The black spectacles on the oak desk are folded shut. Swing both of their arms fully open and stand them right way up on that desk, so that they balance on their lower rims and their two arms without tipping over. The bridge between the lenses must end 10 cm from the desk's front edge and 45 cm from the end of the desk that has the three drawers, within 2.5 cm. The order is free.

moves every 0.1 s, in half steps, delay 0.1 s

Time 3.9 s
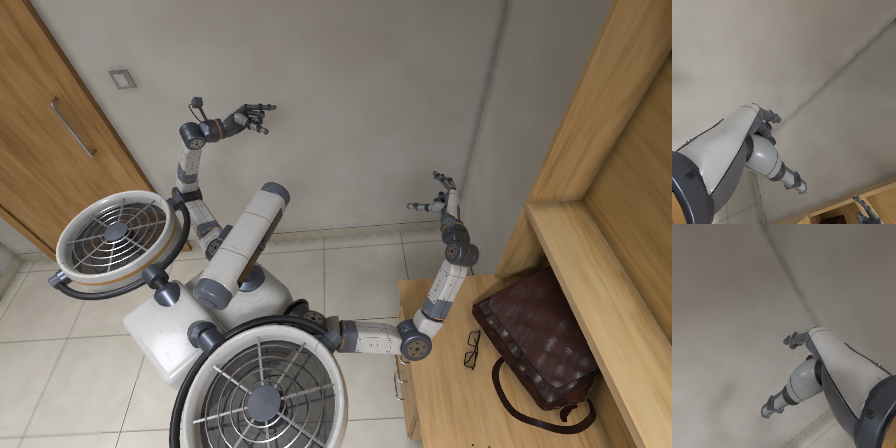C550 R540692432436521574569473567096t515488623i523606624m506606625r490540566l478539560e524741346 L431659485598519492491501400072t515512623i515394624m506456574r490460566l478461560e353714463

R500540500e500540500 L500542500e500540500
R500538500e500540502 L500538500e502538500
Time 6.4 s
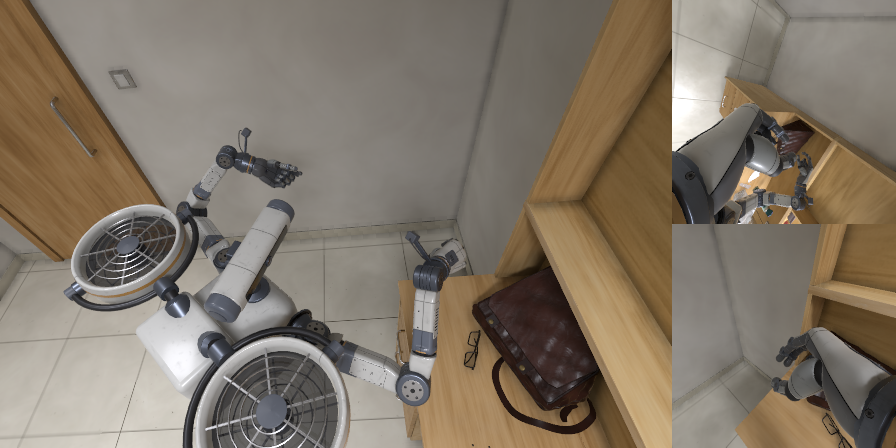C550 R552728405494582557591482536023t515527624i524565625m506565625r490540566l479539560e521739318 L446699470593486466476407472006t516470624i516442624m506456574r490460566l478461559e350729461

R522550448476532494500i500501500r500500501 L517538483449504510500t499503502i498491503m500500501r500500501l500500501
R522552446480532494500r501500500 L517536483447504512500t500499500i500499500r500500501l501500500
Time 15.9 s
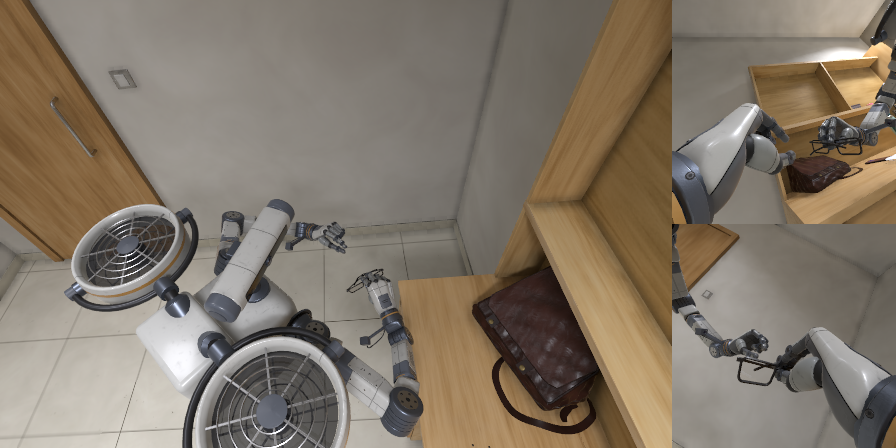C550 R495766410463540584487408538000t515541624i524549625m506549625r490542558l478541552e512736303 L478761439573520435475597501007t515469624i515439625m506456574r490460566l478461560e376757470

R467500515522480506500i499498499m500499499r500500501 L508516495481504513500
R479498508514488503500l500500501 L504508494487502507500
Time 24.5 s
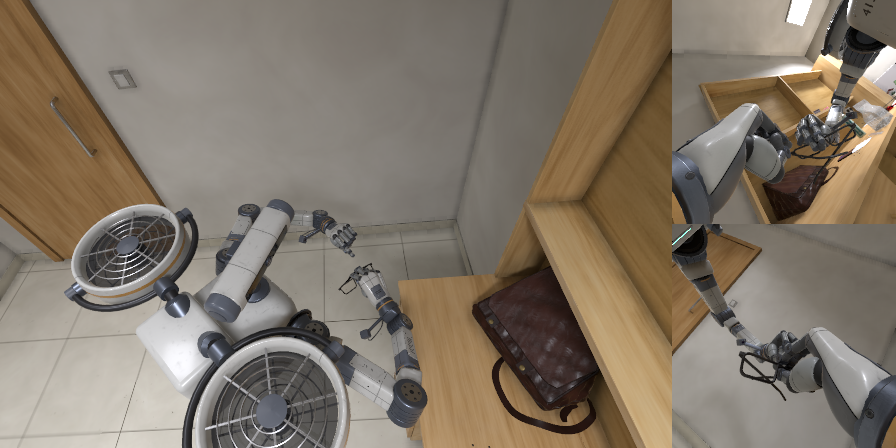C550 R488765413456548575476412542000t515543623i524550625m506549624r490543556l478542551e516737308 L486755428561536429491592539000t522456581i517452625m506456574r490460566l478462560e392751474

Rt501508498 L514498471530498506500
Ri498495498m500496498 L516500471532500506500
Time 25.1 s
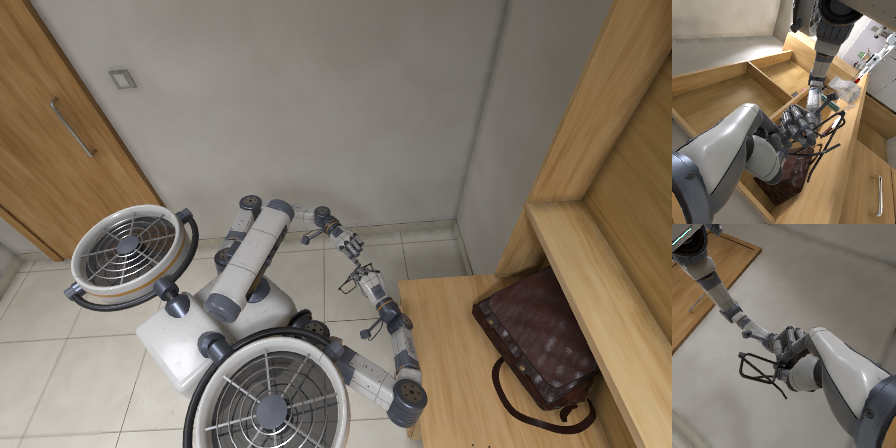C550 R488765413456548575476412542000t515543623i523550625m506549625r490543556l478542551e516737308 L491759420559555441487579560000t521456581i517452625m506456574r490460566l478462559e398744475

L515528493
L510526503
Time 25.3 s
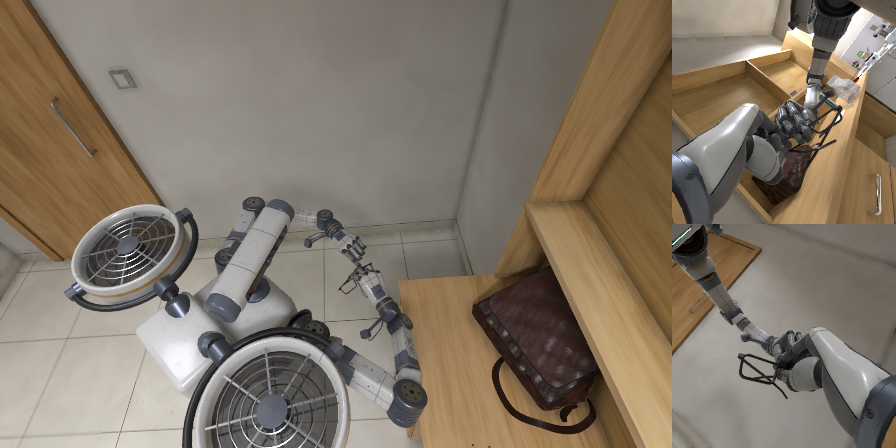C550 R488765413456548575476412542000t515543623i523550625m506548624r490543556l478542551e516737308 L492761419559555441487579560000t521456581i517452625m506456574r490460566l478462559e399745475

L507528517
L507526533
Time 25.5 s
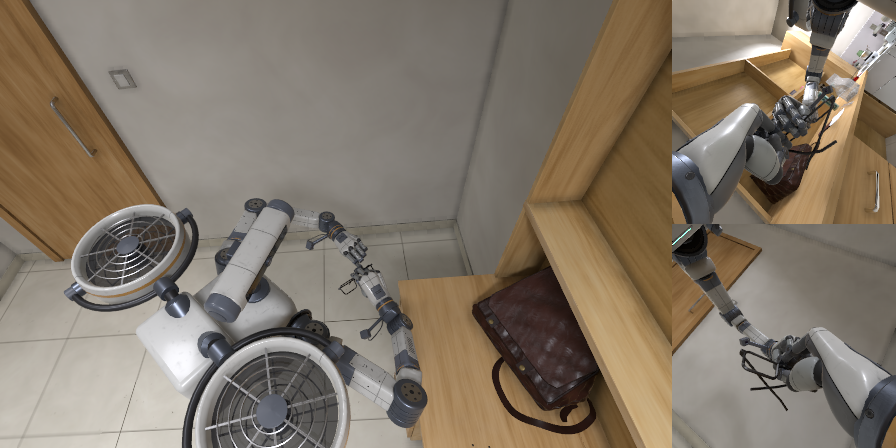C550 R488765413456548575476412542000t515543623i523550625m506548625r490543556l478542551e516737308 L494765421559555441487579560000t521456581i517452625m506456574r490460566l478462559e400748474

L513522541
L525510544
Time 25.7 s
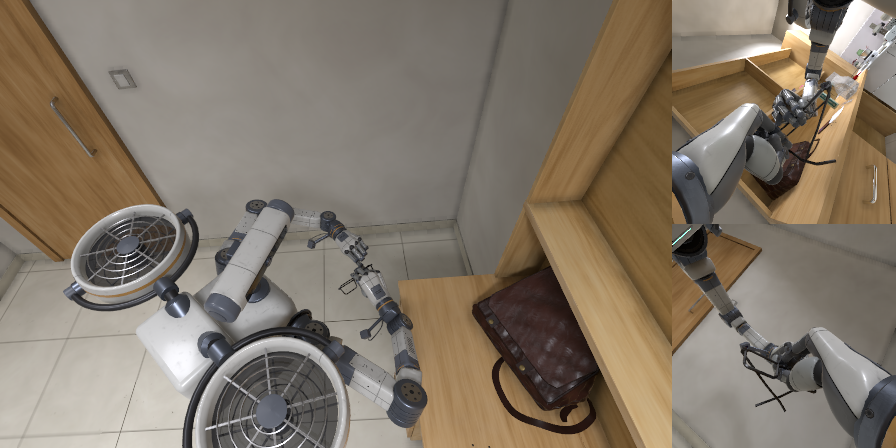C550 R488765413456548576476412542000t515543623i523550625m506548625r490543556l478542551e516737308 L495767425559555441487579560000t521456581i517452625m506456574r490460566l478462559e401749474

L533500541
Ri499495498m500497498 L532494529
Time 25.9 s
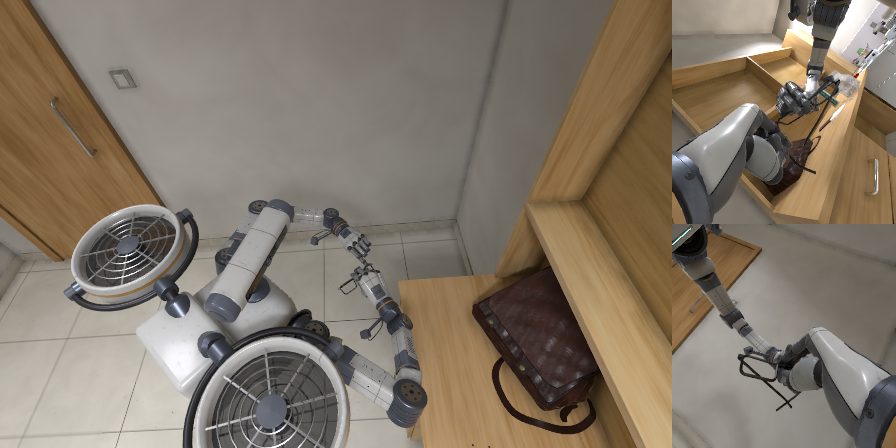C550 R488765413456548576476412542000t515543623i523550625m506548624r490543556l478542551e516737308 L498767428559555441487579560000t521456581i517452625m506456574r490460566l478462559e403749474

L523492516
L501488492
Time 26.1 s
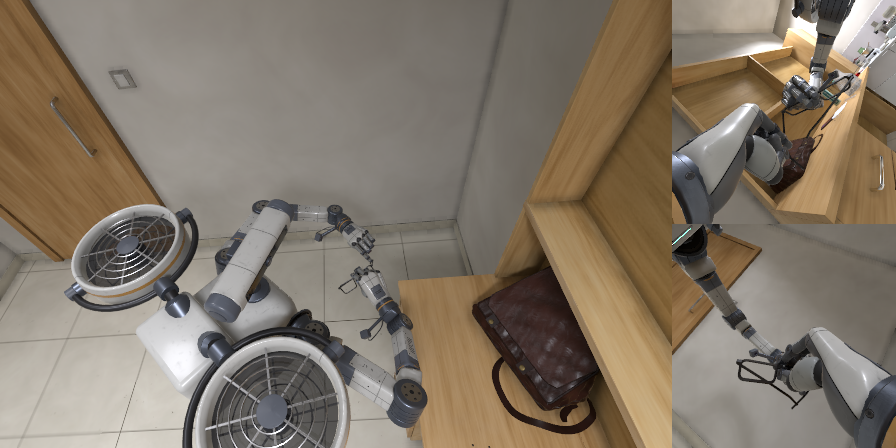C550 R488765413456548576476412542000t515543623i524550625m506549624r490543556l478542551e516737308 L501767431559555441487579560000t521456581i517452625m506456574r490460566l478462559e407749473

L478484470
Rt500505498i499497499m500498499 L465484459
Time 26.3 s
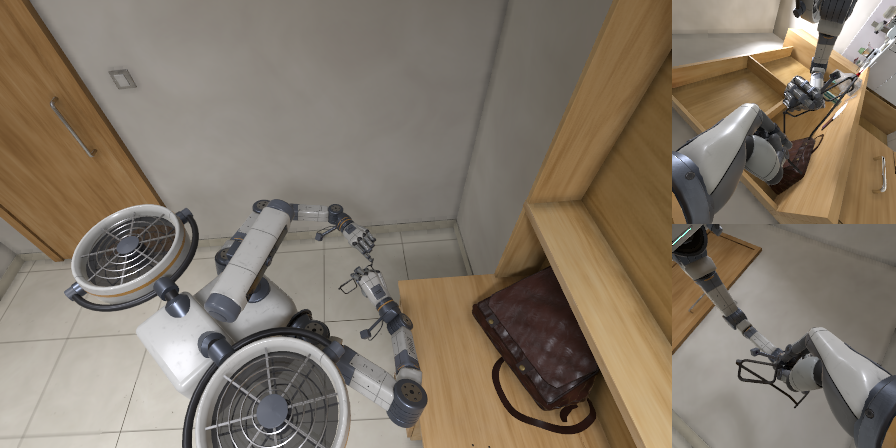C550 R488765413456548576476412542000t516543623i524550625m506549624r490543556l478542551e516737308 L500765429559555441487579560000t521456581i517452625m506456574r490460566l478462559e407748473

Rt500502499r500500501l500500501 L465488461
Rr500499502 L478494474
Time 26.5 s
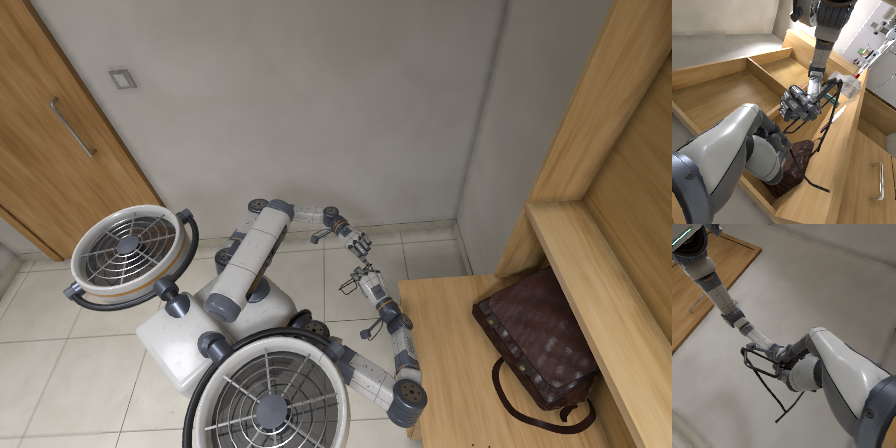C550 R488765413456548576476412542000t516542623i524550625m507549625r490543556l478542551e516737308 L496764425559555441487579560000t521456581i517452625m506456574r490460566l478462559e403747474

Ri499497499m499499499l501499502
Ri499498499
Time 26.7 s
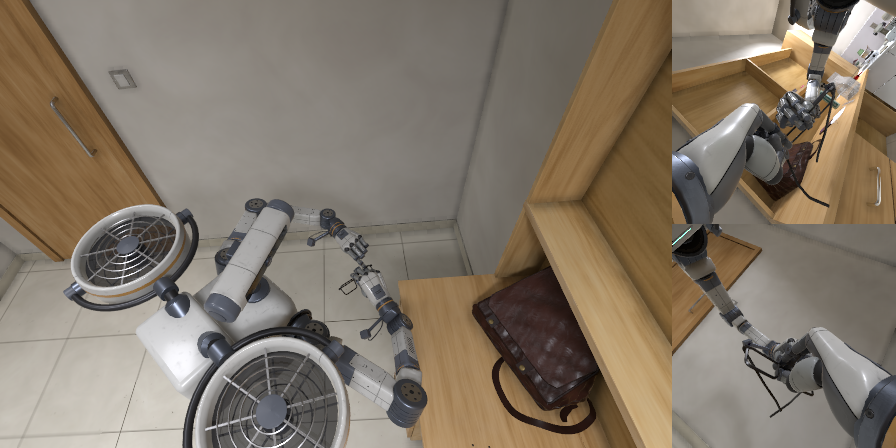C550 R488765413456548576476412542000t516541623i524550625m506549624r490542558l478541552e516737308 L494763423559555441487579560000t521456581i517452625m506456574r490460566l478462559e400747474

Rt500504499r500500501 L500500500
Rm500498500
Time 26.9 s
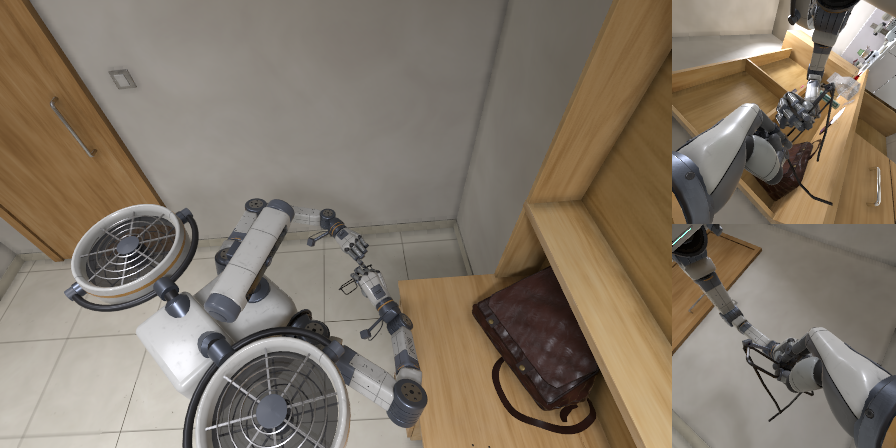C550 R488765413456548575476412542000t515542623i524550625m506549624r490542558l479541553e516737308 L494763423559555441487579560000t521456581i517452625m506456574r490460566l478462559e400747474

hold
Rt500504499i499497499m500498499
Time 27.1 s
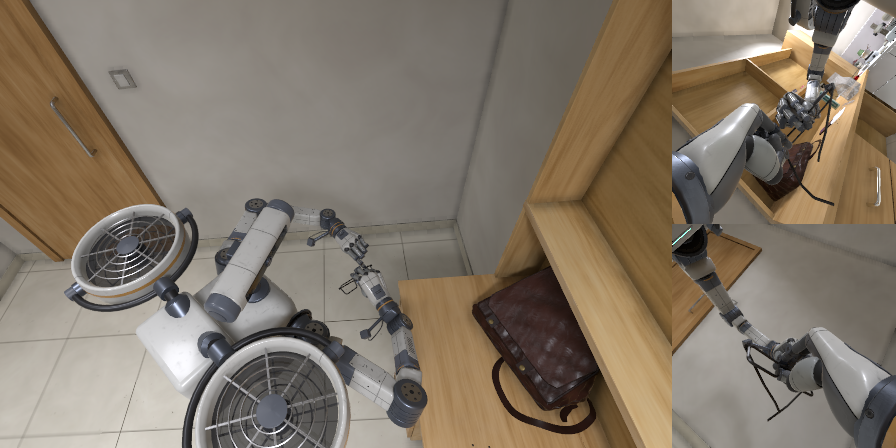C550 R488765413456548575476412542000t515542624i524550625m506549625r490542559l479541553e516737308 L494763423559555441487579560000t521456581i517452625m506456574r490460566l478462559e400747474

Ri499496499m500497499r500500499 L500506498494498500500
Rt500505499 L498512496484498497500
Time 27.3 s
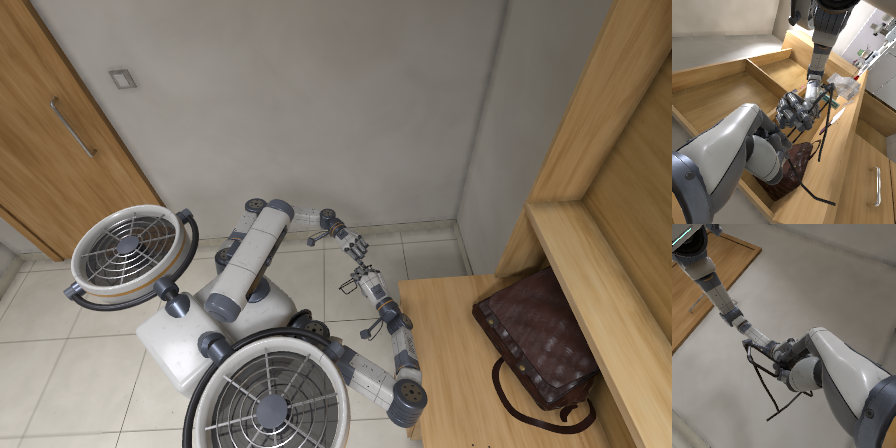C550 R488765413456548575476412542000t515542624i524550625m506549625r490542559l479541553e516737308 L494763423559555441487579560000t521456581i517452625m506456574r490460566l478462559e400747474

Rl500501499 L499518492476498496500
Rt500506498i499496498m500497498 L499522488470498494500e499544486
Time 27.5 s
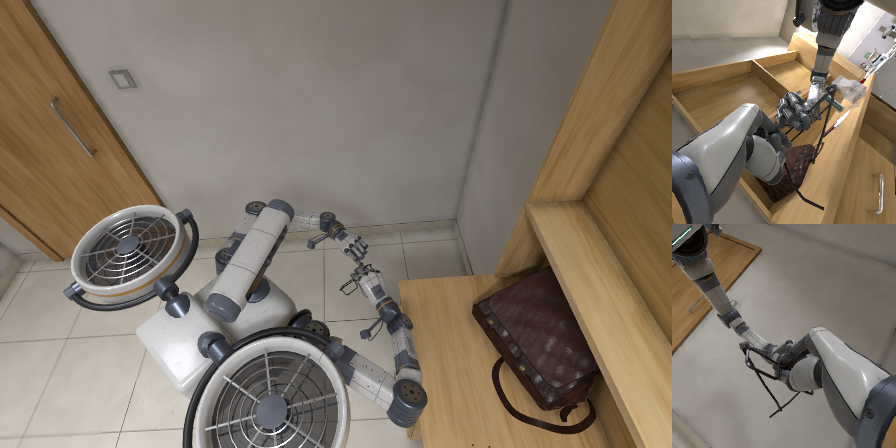C550 R488765413456548575476412542000t515542624i524550625m506549625r490542558l479541553e516737308 L494765422561548436487585551000t521456581i517452625m506456574r490460566l478462559e400753473

Ri498495498m500496498r500501499 L499524488468500494500e504552480
Rt500507497 L499524488466500493500e504554476
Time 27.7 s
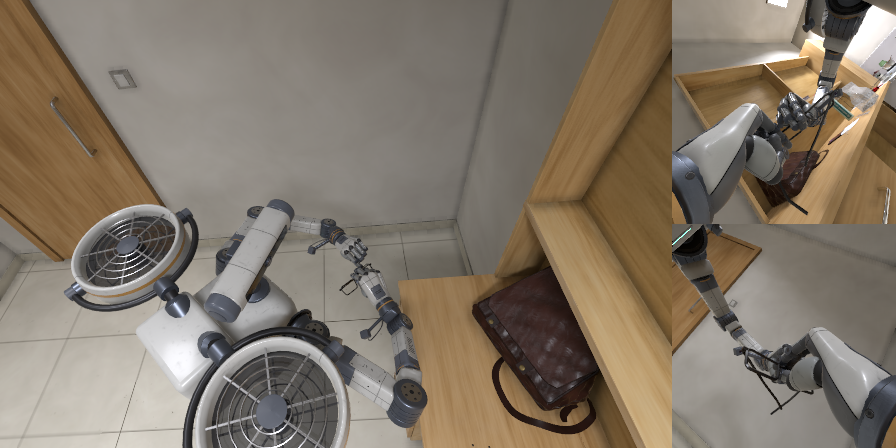C550 R488765413456548576476412542000t515542624i524549625m506548625r490542558l478541552e516737308 L494767420562538431489591541000t521456581i517452625m506456574r490460566l478462559e400758471

Rr500501499l500500499 L497524486466498493500
L497524486468498494500
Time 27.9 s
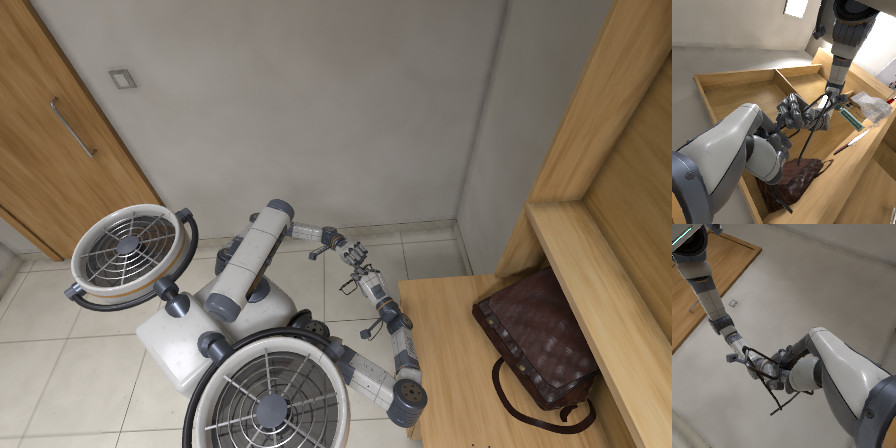C550 R488765413456548576476412542000t515542624i524549625m507548625r490543557l478541552e516737308 L494769419563530428491595531000t521456581i517452625m506456574r490460566l478462559e401761470

Rr500500499 L497524486468498494500
L493524485470498496500
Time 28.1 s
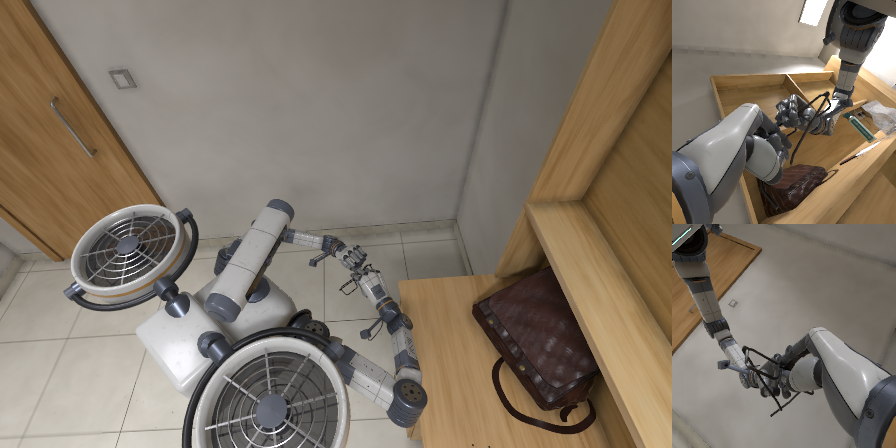C550 R488765413456548575476412542000t515542624i523549625m507548625r490543557l478541551e516737308 L493771418564520425493598520000t521456581i517452625m506456574r490460566l478462559e401767467

Rt501508497i499495498m499496498 L479526484482500497500
L465528481494500500500
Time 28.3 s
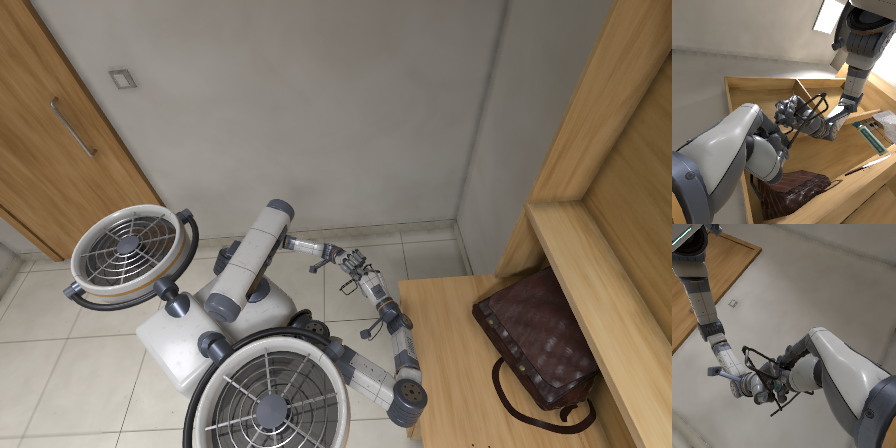C550 R488765413456548575476412542000t515542624i524549625m506548625r490543556l478541551e516737308 L491774416564510424494599509000t521456581i517452625m506456574r490460566l478462559e400773462

L455530482
Rt501508497 L453532482
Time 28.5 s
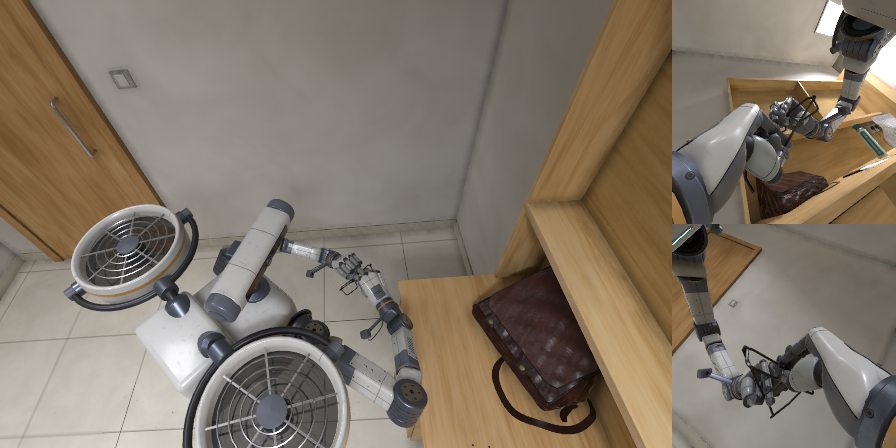C550 R488765413456548575476412542000t515542623i524549625m506548625r490543556l478541551e516737308 L488776414565510424494600508000t521456581i517452625m506456574r490460566l478462559e398774462

Rt501509497i498495498m500496498 L455526482
L461518481
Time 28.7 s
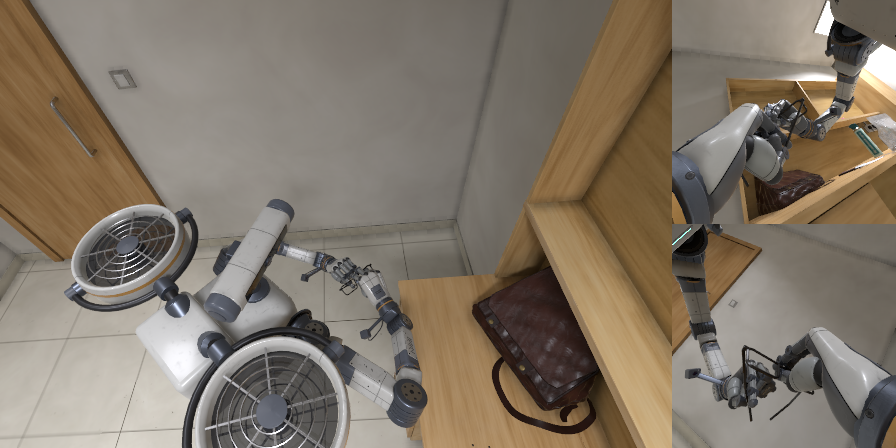C550 R488765413456548575476412542000t515542623i524549625m506548625r490543556l478541551e516737308 L483780413565510424494599508000t521456581i517452625m506456574r490460566l478462559e394775461

L471510482
Ri498494498 L481506488
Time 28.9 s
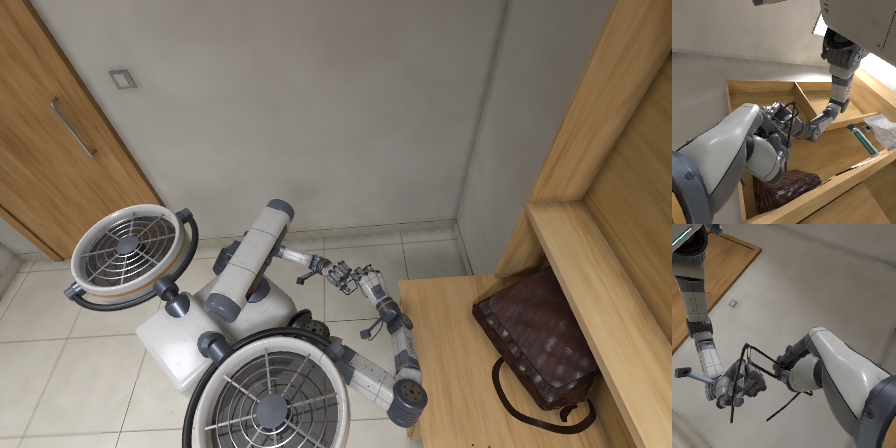C550 R488765413456548575476412542000t516542624i524549625m506548625r490543556l478541551e516737308 L479781410565510424494599508000t521456581i517451625m506456574r490460566l478462559e389776461

L498498504i500502499
Rt500509497i499494498 L513490519i500502499
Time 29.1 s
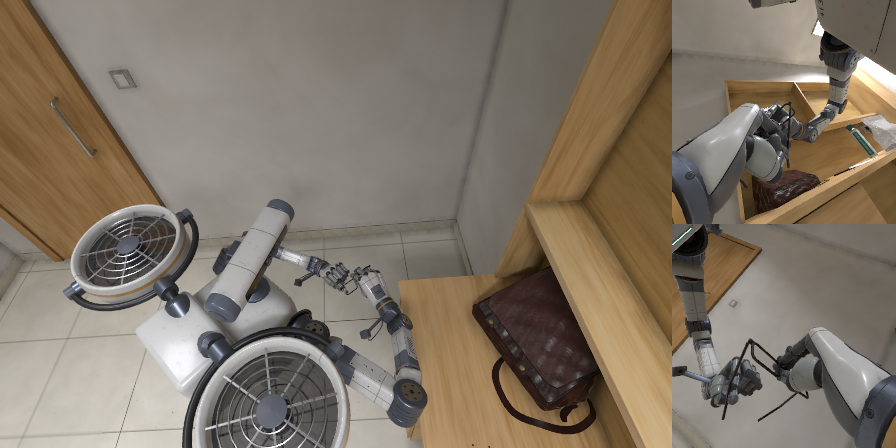C550 R488765413456548575476412542000t516541624i524549625m506548625r490543556l478541551e516737308 L478781410565510424494599508000t521456581i517450625m506456574r490460566l478462559e389776461

R500500500500500498500t500510497 L509480533i500501500
R500500500i498495498 L497474544i500501500
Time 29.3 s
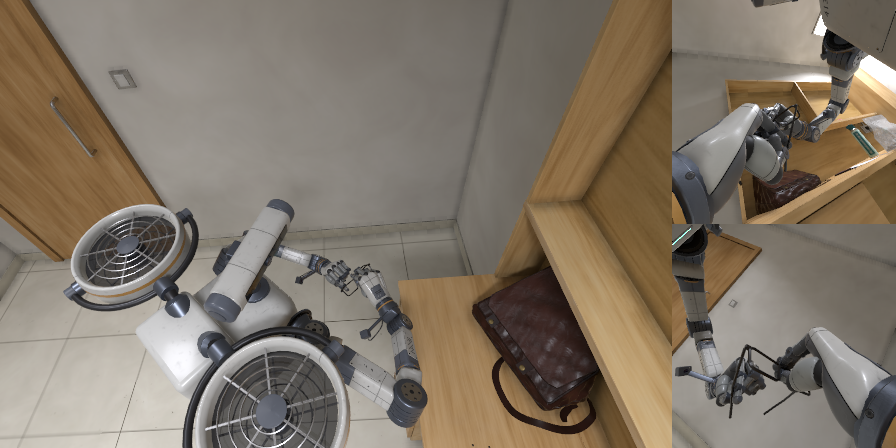C550 R488765413456548575476413542000t515542624i524548625m506548625r490543556l478541551e516737308 L479779414564510424494599508000t521456581i517452625m506456574r490460566l478462559e390774462

Ri498495498m499495498 L484472551
Rt501510497i498494498 L480472551i500501500
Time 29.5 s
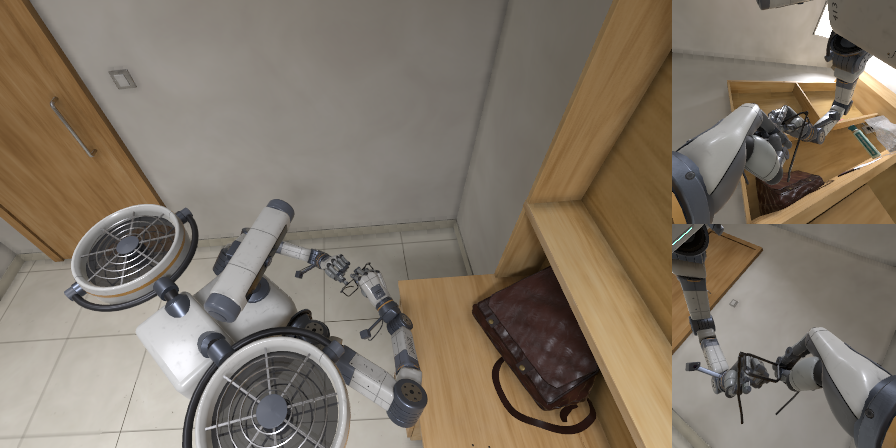C550 R488765413456549576475413542000t515542624i524549625m506548625r490543556l478541551e516737308 L478776419564510424494599509000t521456581i517452624m506456574r490460566l478462559e388772464

Rt501511496 L486484531
Rm500495497 L495494510
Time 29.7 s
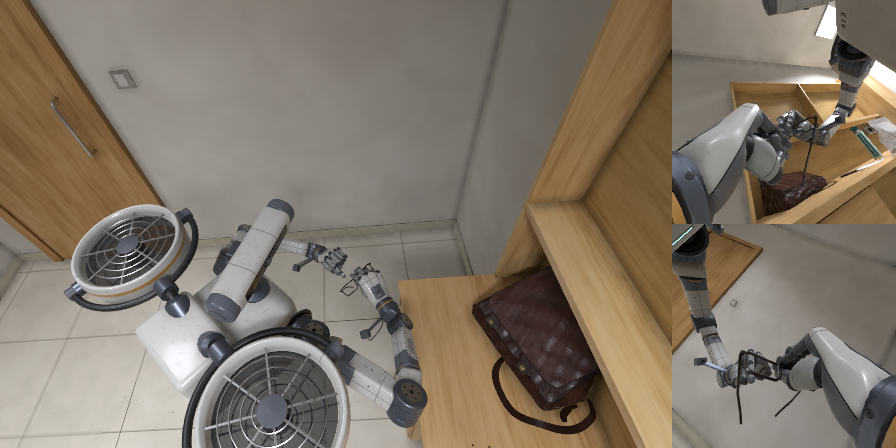C550 R488765413456549576475413542000t515542624i524549625m506547625r490543556l478541551e516737308 L476774423564511424494599509000t521456581i517453624m506456574r490460566l478462559e386770465

hold
L500500500
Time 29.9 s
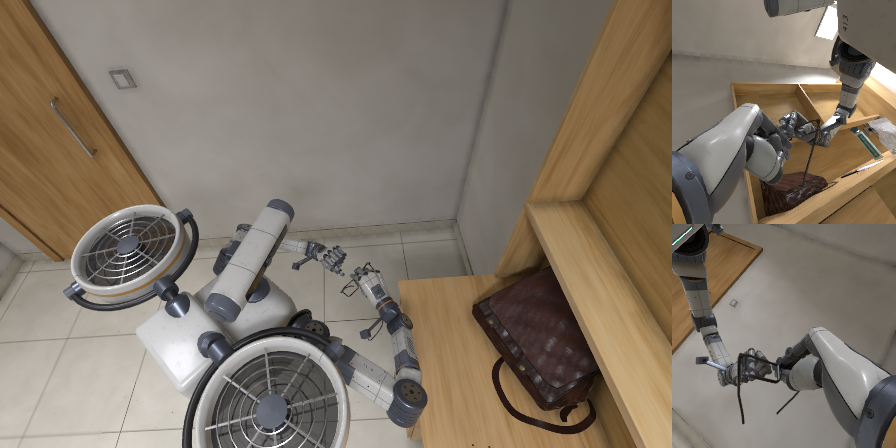C550 R488765413456549576475413542000t516542624i525548625m506547625r490543556l478541551e516737308 L476774423564510424494599509000t521456581i517453624m506456574r490460566l478462559e386770465

Rm499495497
hold
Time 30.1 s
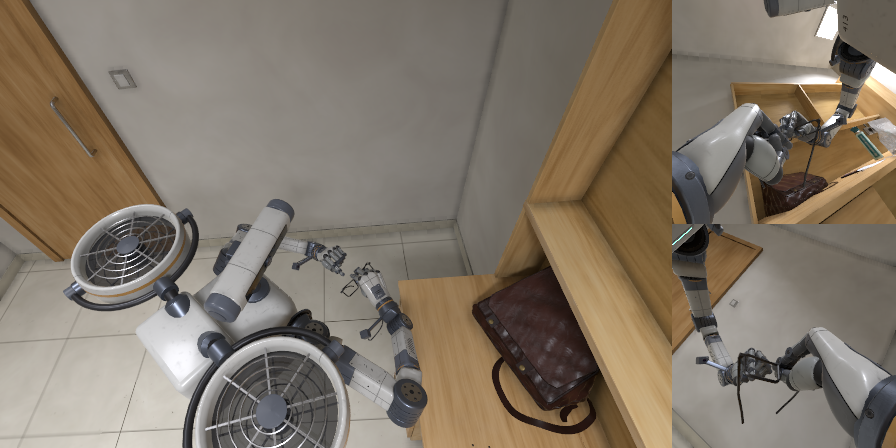C550 R488765413456549576475413542000t516542624i525548625m506547625r490543556l478541551e516737308 L476774423564510424494599509000t521456581i517453624m506456574r490460566l478462559e386770465

R502500498 L498500502
R517502487500506500500 L487498515
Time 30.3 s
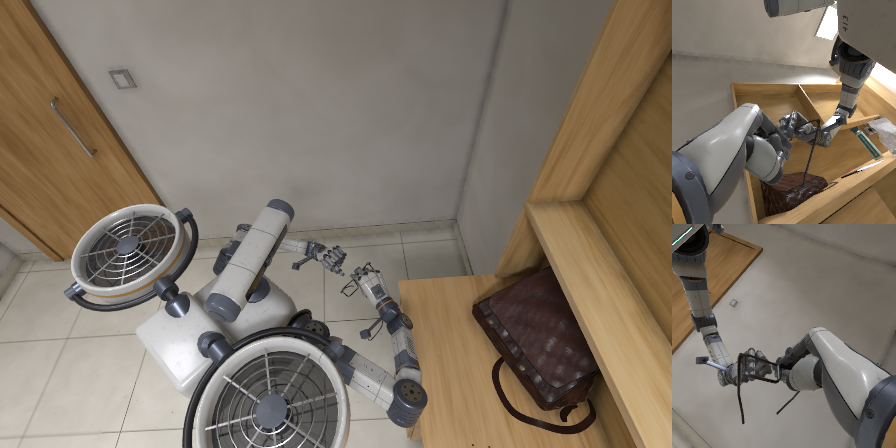C550 R488765413456549575475413542000t516542624i525548625m506547625r490543556l478541551e516737308 L476774423564510424494599509000t521456581i517453624m506456574r490460566l478462559e386770465

R536504473500514500500 L474496530
R558506454502524500500 L461492543500496500500
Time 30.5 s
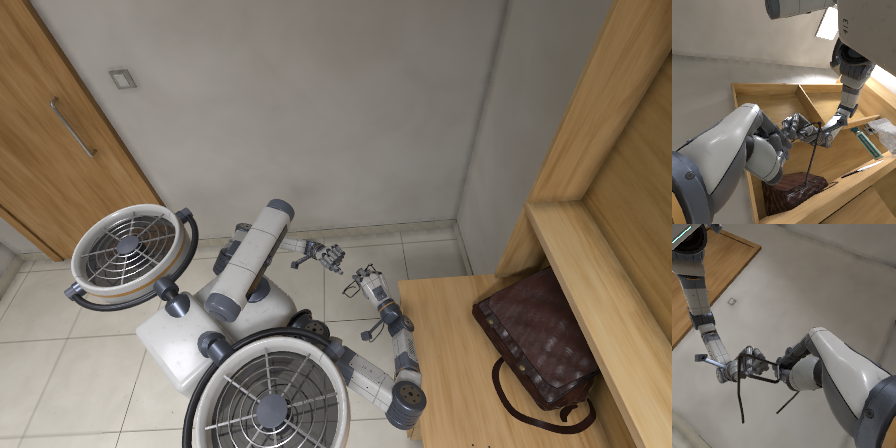C550 R492765410460549578477413543000t516542624i525548625m506547625r490543556l478541551e514736304 L473774426564510424494599509000t521456581i517453624m506456574r490460566l478462559e383768466

R575506444502530500500 L450490550502492504500
R581508438500532500500 L444488544505484510500
